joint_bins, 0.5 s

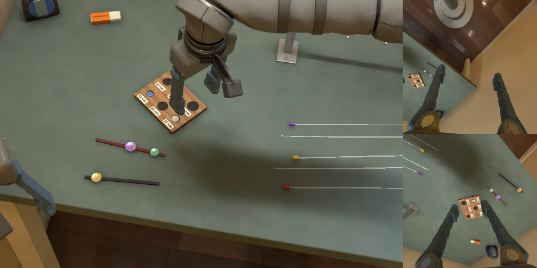R joints 87 38 -92 87 -127 98 -161, 613 -214 126, 10 0 -99, 0 100 0, 60. L joints 95 39 -80 99 141 -128 92, 527 182 269, 0 0 -100, 24 97 0, 124. Camera 96 208 1082, 40 -34 -85, -61 -79 3

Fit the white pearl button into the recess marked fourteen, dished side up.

128 128 128 128 128 128 128 122 128 128 128 128 128 128 128 255
